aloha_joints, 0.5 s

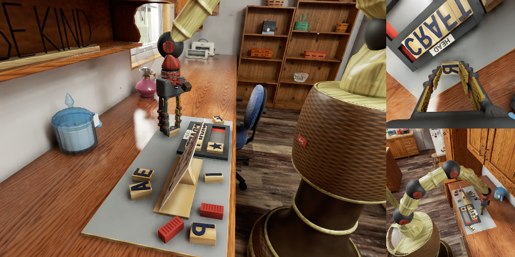R joints 5 40 24 78 0 38 41, 682 -60 43, 0 0 -100, 73 68 0, 49. Torso joints 228. Camera 656 652 396, -7 -89 -45, -100 6 4
[0.094, 0.700, 0.418, 1.362, 0.006, 0.659, 0.721, 0.37, 0.228]

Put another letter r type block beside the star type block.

[0.062, 0.537, 0.457, 1.512, -0.013, 0.615, 0.222, 0.29, 0.228]
